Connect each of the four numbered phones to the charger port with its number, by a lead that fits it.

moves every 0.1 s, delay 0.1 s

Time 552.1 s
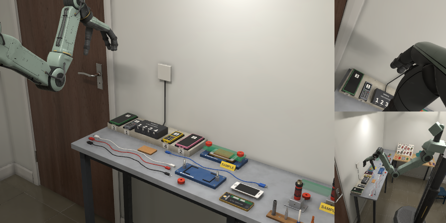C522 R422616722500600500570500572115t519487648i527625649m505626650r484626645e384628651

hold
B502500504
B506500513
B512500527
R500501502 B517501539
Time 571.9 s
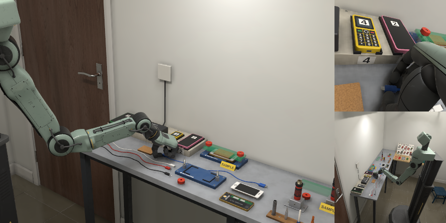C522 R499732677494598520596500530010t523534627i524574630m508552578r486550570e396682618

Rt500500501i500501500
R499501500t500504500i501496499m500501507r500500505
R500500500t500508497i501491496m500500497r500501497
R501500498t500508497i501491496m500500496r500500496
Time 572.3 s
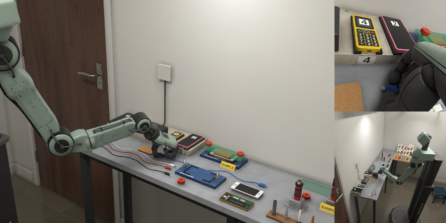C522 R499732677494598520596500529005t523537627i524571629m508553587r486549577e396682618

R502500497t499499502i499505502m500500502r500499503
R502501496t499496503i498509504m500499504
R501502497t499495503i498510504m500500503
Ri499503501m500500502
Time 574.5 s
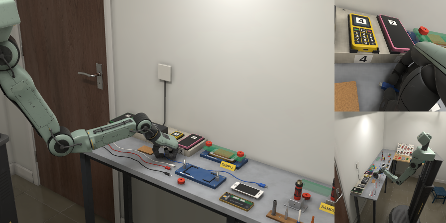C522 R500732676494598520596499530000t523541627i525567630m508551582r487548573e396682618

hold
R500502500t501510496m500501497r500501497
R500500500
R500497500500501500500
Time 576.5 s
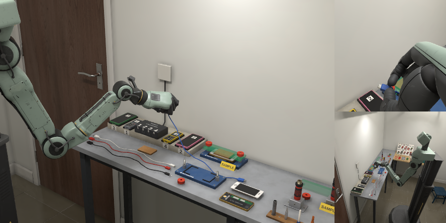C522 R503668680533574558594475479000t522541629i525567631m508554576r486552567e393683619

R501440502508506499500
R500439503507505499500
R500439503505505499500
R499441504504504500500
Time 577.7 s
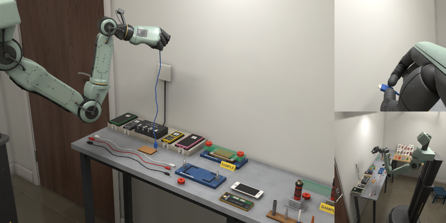C522 R492600692544561566589479461000t522541629i525567631m508554576r486552567e419656650

R463481528t502510495i502490495
R459486530501499499500t502511494i502489494
R457491532t502512494
R456495533501500500500t502510495i502491494
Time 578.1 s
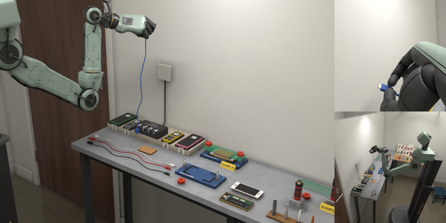C522 R475592705544559568589479461000t522541629i525567631m508554576r486552567e409652664

R457497532i502492495
R460499529501499500500t501506497i501495497r500500499
R464499526
R469499523
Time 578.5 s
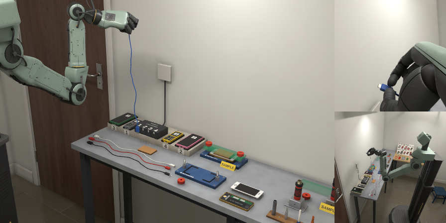C522 R455591720544558568589479461000t523541629i525567631m508554576r486552567e394651674

R473499520501500500500
R477500517
R481500514
R485500511501499500500
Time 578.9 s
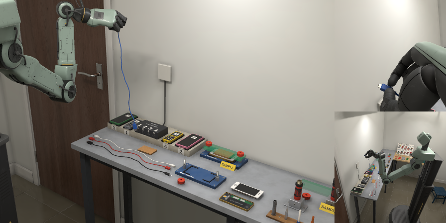C522 R444590728544558569589479460000t523541629i525567631m508554576r486552567e385651679

R489500508
R493500506
R496499503
hold
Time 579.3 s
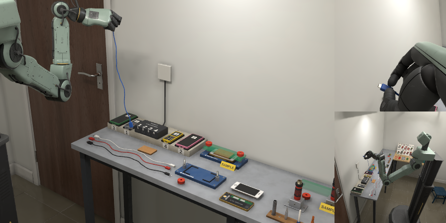C522 R440590730544557570590480461000t523541629i525567631m508554576r486552567e382651680

hold
hold
hold
hold
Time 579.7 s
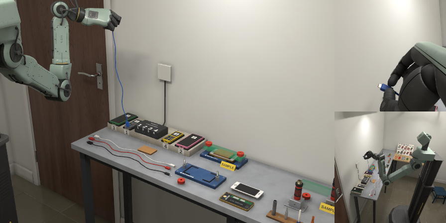C522 R440590730544557570590480461000t523541629i525567631m508554576r486552567e382651680

hold
hold
hold
hold
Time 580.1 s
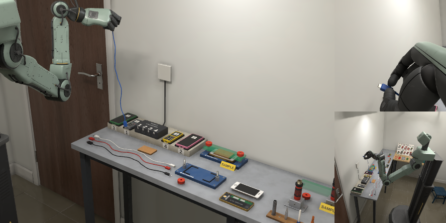C522 R440590730544557570590480461000t523541629i525567631m508554576r486552567e382651680

hold
hold
hold
hold
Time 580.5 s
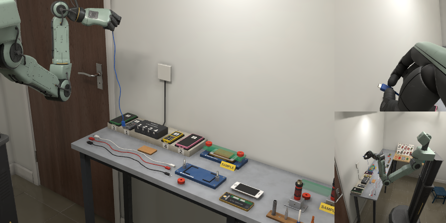C522 R440590730544557570590480461000t523541629i525567631m508554576r486552567e382651680

hold
hold
hold
R500500500
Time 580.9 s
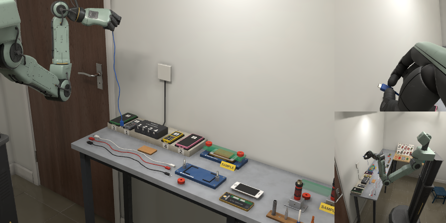C522 R440590730544557570590480461000t523541629i525567631m508554576r486552567e382651680

hold
hold
hold
hold
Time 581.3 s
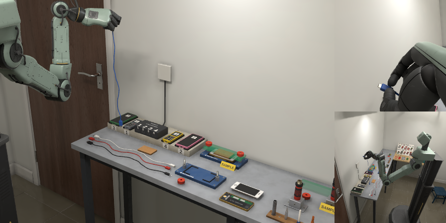C522 R440590730544557570590480461000t523541629i525567631m508554576r486552567e382651680

hold
hold
hold
hold
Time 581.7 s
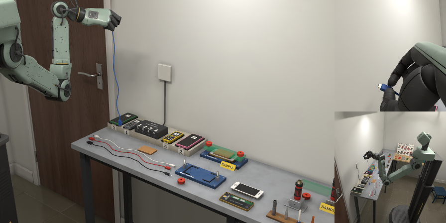C522 R440590730544557570590480461000t523541629i525567631m508554576r486552567e382651680

hold
hold
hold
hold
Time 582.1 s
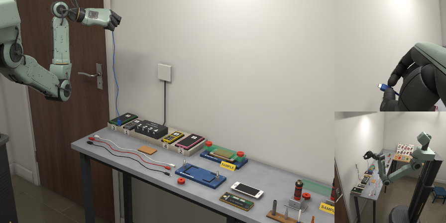C522 R440590730544557570590480461000t523541629i525567631m508554576r486552567e382651680

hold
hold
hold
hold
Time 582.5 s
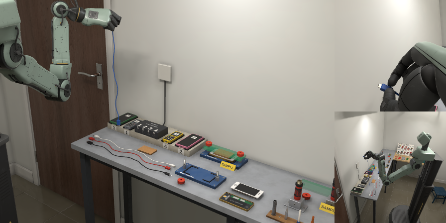C522 R440590730544557570590480461000t523541629i525567631m508554576r486552567e382651680

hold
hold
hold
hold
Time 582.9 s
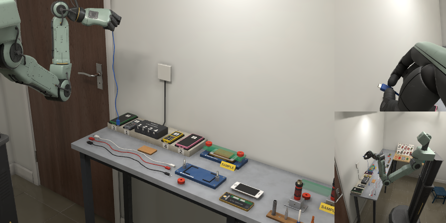C522 R440590730544557570590480461000t523541629i525567631m508554576r486552567e382651680

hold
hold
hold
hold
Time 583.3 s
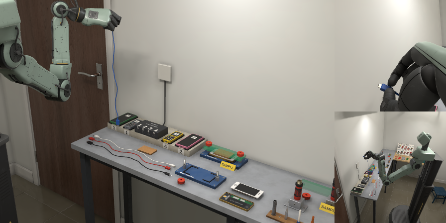C522 R440590730544557570590480461000t523541629i525567631m508554576r486552567e382651680

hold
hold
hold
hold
